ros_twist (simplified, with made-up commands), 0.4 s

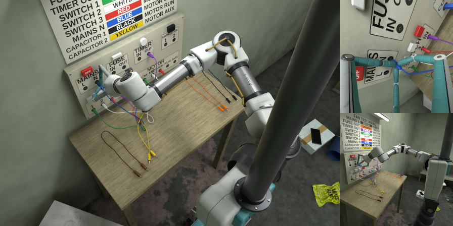R 735 21 238, 80 9 -59, -59 21 -78, 8, tips 0 -8 166, 10 5 167, -11 6 167. Base. Camera -17 295 1036, 44 -41 -80, -66 -75 1

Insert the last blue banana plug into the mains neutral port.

twist: {linear: {x: 0.004, y: -0.002, z: 0.011}, angular: {x: -0.02, y: -0.40, z: -0.08}}
gripper: {position: 0.000}
thumb: {thumb_x: 0.000, thumb_y: 0.006, thumb_z: -0.007}
index: {index_x: 0.007, index_y: -0.007, index_z: 0.002}
middle: {middle_x: -0.005, middle_y: -0.004, middle_z: 0.000}
cmd_vel: {linear: {x: 0.000, y: 0.000}, angular: {z: 0.000}}
